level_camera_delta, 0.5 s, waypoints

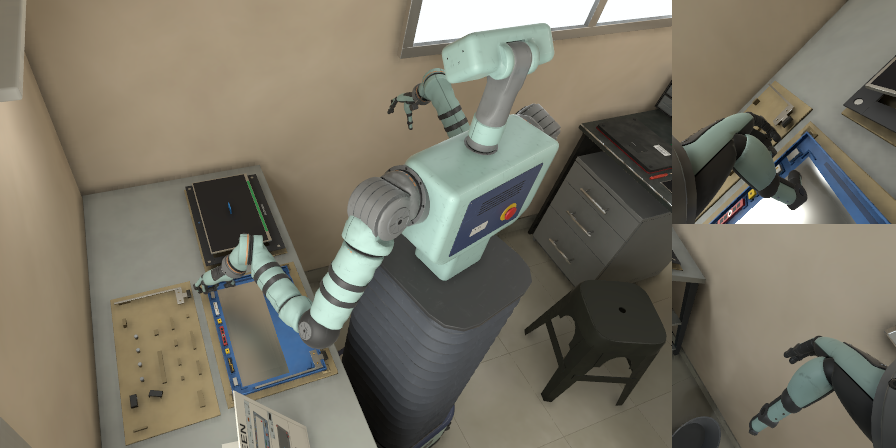R 295 944 1352, 0 100 0, -59 0 81, 81, tips 13 -10 103, 18 89 104, 3 90 105. L -224 1151 792, -2 100 9, 95 -1 32, 30, tips 13 -10 91, 13 -69 91, 5 -37 62. Base. Camera 2005, 7 73 68, 100 -9 0

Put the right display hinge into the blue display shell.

R500500500500500500500 L412504494491502497501t499500500i500499500m500500500 B500500500
